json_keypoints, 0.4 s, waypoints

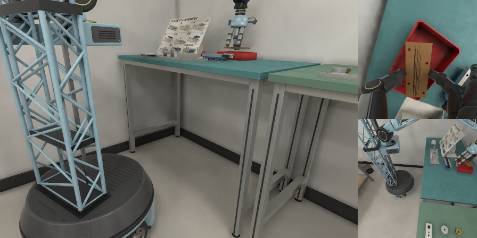R 863 -408 930, 0 0 -100, -100 -9 0, 52, tips 0 -39 176, 30 124 157, 0 36 178, -30 122 159. Base. Camera -510 -825 951, 80 49 -35, 53 -85 1
{"arm": {"points": [862.7, -407.4, 1049.7, 898.7, -404.5, 929.8, 827.4, -410.8, 929.7], "thumb": [0.0, -38.9, 175.5], "index": [30.3, 124.0, 157.4], "middle": [0.0, 35.9, 177.5], "ring": [-30.3, 122.4, 158.6]}, "base": [0.0, 0.0, 0.000]}

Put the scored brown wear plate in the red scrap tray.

{"arm": {"points": [860.4, -407.8, 1027.5, 888.9, -405.8, 907.6, 832.4, -410.3, 907.4], "thumb": [0.0, -18.6, 170.7], "index": [30.3, 124.6, 156.8], "middle": [0.0, 6.0, 168.5], "ring": [-30.3, 123.1, 158.0]}}
